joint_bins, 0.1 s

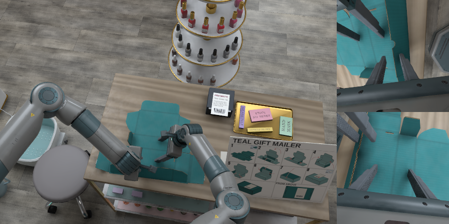R joints 71 32 -94 78 -73 60 -70, 633 -99 19, -14 49 -86, 96 27 0, 90. L joints 90 3 -117 106 -114 74 36, 528 -50 54, 29 8 -95, -92 -26 -30, 40. Torso joints 754. Base. Camera 192 -352 1339, 42 20 -88, 40 -92 -1

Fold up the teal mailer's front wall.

128 128 128 128 128 128 128 179 126 128 130 130 131 127 128 72 128 128 128 128
